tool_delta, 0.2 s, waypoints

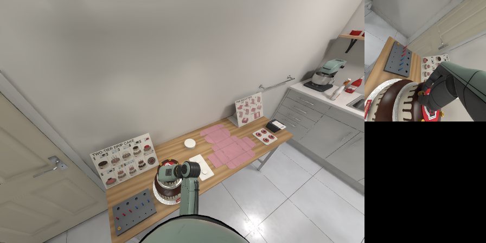R -82 779 356, 1 94 34, -100 0 3, 2, tips 20 40 148, 22 70 151, 8 53 83, -13 50 73. Base. Head 13 42. Camera 1816, 0 67 74, 100 0 0

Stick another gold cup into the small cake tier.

R501500502500501500499t499499500i500500500m500500500r500500500 B500500500 E500500
